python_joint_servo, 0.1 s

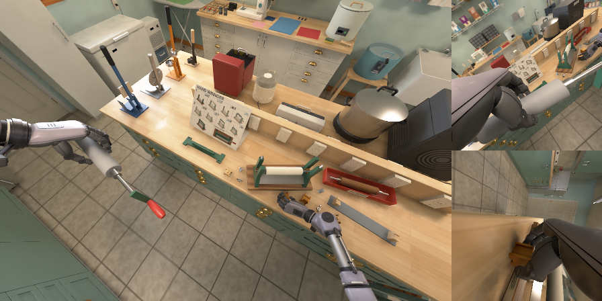R joints -13 30 84 100 -44 -155, 417 -339 30, 82 1 -57, -2 100 0, 44, tips 15 17 124, 23 76 126, 5 76 126, -13 77 122, -34 77 109. L joints 26 74 119 100 -84 -2, 441 380 508, -9 -11 -99, -76 64 0, 38, tips 15 -19 125, 23 -72 126, 5 -73 126, -13 -73 121, -33 -71 109. Torso joints 796. Base. Head 0 60. Camera 226 0 902, 50 0 -87, 0 -100 0
right.servo_j([-0.225, 0.518, 1.468, 1.738, -0.763, -2.712])
right.gripper.move(0.044)
right.move_thumb(0.015, 0.017, 0.124)
right.move_index(0.023, 0.076, 0.126)
right.move_middle(0.005, 0.076, 0.126)
right.move_ring(-0.013, 0.077, 0.122)
right.move_little(-0.034, 0.077, 0.109)
left.servo_j([0.451, 1.283, 2.085, 1.751, -1.465, -0.032])
left.gripper.move(0.038)
left.move_thumb(0.015, -0.019, 0.125)
left.move_index(0.023, -0.072, 0.126)
left.move_middle(0.005, -0.073, 0.126)
left.move_ring(-0.013, -0.073, 0.121)
left.move_little(-0.033, -0.071, 0.109)
torso.move(0.796)
base.move(0.000, 0.000, 0.000)
head.move(0.000, 1.048)

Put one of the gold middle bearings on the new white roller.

right.servo_j([-0.223, 0.517, 1.466, 1.737, -0.764, -2.712])
right.gripper.move(0.026)
right.move_thumb(0.015, 0.027, 0.124)
right.move_index(0.022, 0.069, 0.126)
right.move_middle(0.005, 0.068, 0.126)
right.move_ring(-0.013, 0.069, 0.122)
right.move_little(-0.033, 0.069, 0.109)
left.servo_j([0.460, 1.280, 2.082, 1.752, -1.473, -0.031])
left.gripper.move(0.023)
left.move_thumb(0.017, -0.043, 0.119)
left.move_index(0.024, -0.060, 0.123)
left.move_middle(0.005, -0.065, 0.124)
left.move_ring(-0.015, -0.070, 0.121)
left.move_little(-0.033, -0.070, 0.109)
